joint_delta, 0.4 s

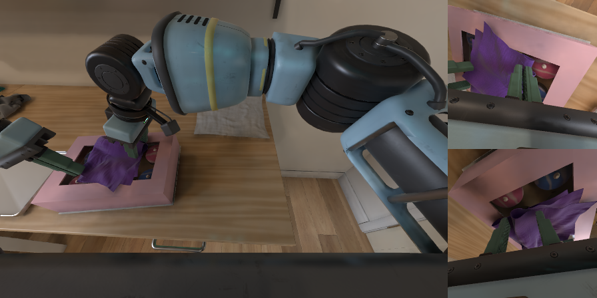R joints 132 -12 -93 75 102 -68 4, 447 220 104, 4 35 -94, -99 13 0, 44. L joints 118 87 -77 124 115 -84 42, 376 339 105, 0 -40 -91, -7 91 -40, 4. Torso joints 367. Base. Head 0 52. Camera 204 0 401, 61 0 -79, 0 -100 0

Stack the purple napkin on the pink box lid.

R494500496501494505503500 L498500499501499502499503 B500500500 E500500
